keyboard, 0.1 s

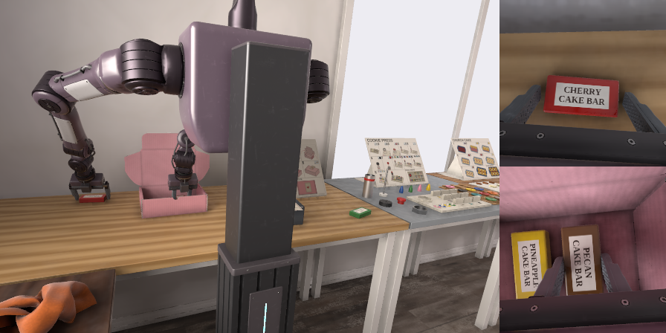R -262 429 1135, -15 92 36, 93 0 38, 47. L -635 439 1144, -13 85 51, 97 0 24, 110. Base. Camera 1261, 1 23 97, 100 -6 0

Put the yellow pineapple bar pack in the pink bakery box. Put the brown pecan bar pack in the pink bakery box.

R> f2 w1 x4 L> d1 f1
